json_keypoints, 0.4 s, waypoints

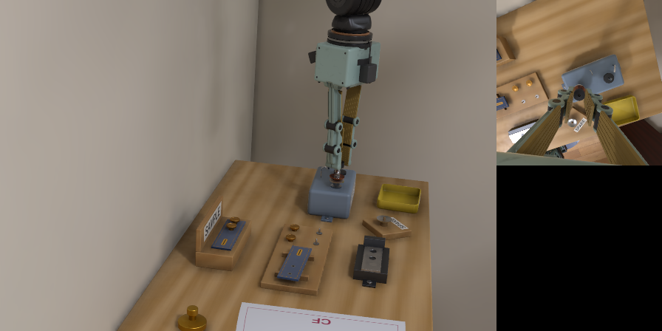R 512 -426 981, 0 0 -100, -49 -87 0, 24. Camera 417 1122 1507, 17 -92 -34, -98 -20 5
{"arm": {"points": [512.4, -426.2, 1101.4, 523.1, -406.9, 981.4, 501.4, -445.5, 981.4]}}

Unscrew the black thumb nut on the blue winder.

{"arm": {"points": [512.8, -425.7, 1101.5, 517.5, -409.1, 981.5, 507.8, -442.3, 981.5]}}
